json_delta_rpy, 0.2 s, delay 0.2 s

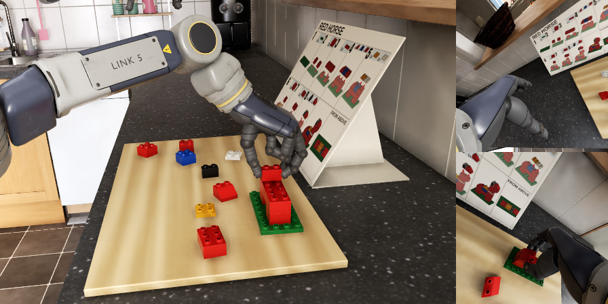R 584 -354 977, 4 5 -100, 95 -31 2, 26, tips 14 25 124, 23 66 125, 6 66 125, -10 42 56, -22 41 51. L 535 147 1218, 0 0 -100, -100 0 0, 96, tips 15 12 123, 21 -106 124, 4 -106 125, -13 -107 122, -28 -104 102. Base. Camera 286 -906 1253, 35 86 -36, 92 -39 -3

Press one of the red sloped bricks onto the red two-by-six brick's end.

{"right": {"position": {"x": -0.1, "y": 0.2, "z": -6.9}, "grip": 0.11}, "left": {"position": {"x": -0.3, "y": 0.4, "z": 0.1}}}
